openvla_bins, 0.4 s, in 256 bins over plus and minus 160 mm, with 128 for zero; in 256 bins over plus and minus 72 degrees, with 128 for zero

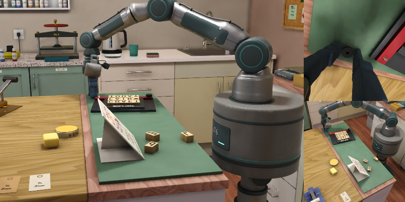R -266 -27 1753, 3 99 13, 29 11 -95, 34. Base. Camera 429, 0 -97 -24

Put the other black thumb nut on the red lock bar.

128 130 130 128 128 128 95 128 128 128
